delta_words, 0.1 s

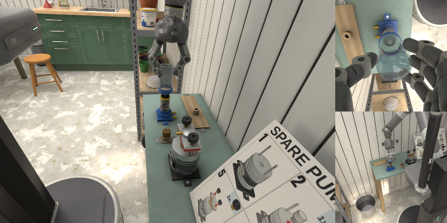R 14 258 628, -6 100 -1, -100 -6 -3, 51, tips 0 -34 176, 30 27 177, 0 40 179, -30 27 176. Base. Camera 481, 3 59 81, 100 -6 0

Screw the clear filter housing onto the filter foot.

R down 6 near 1 ccw 2 close 15t500509498i500500500m500484497r500500500 B500500500
